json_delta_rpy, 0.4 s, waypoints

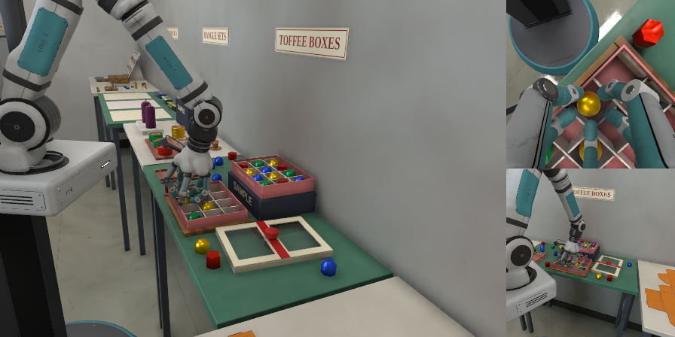R 380 141 46, -29 9 -95, 91 34 -25, 39, tips 0 -27 146, 26 -8 146, 16 22 147, -16 23 146, -26 -8 146. Base. Camera 631 -782 473, -6 94 -34, 100 8 3

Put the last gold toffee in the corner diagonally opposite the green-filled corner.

{"arm": {"position": {"x": 3.9, "y": -0.4, "z": 8.9}, "rotation": {"roll": 1.8, "pitch": -2.8, "yaw": -7.4}, "thumb": {"thumb_x": 0.0, "thumb_y": 0.1, "thumb_z": 0.0}, "index": {"index_x": 0.1, "index_y": 0.0, "index_z": -0.3}, "middle": {"middle_x": -0.1, "middle_y": -0.1, "middle_z": 0.0}, "ring": {"ring_x": 0.0, "ring_y": -0.2, "ring_z": 0.1}, "little": {"little_x": -0.1, "little_y": 0.0, "little_z": -0.3}}, "base": {"forward": 0.2, "left": 0.1, "turn_left": 0.0}}
